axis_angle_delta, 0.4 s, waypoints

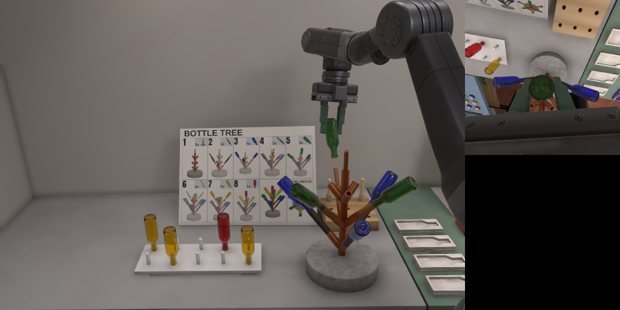R 585 -317 314, -9 27 -96, -62 -77 -16, 32. Base. Camera -10 685 712, 64 -67 -37, -73 -68 -5

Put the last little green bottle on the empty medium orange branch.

position: -0.4 0.7 -0.5; rotation: -0.99 0.14 0.04 0.2; gripper: 2.6
base: 0.0 0.0 0.0
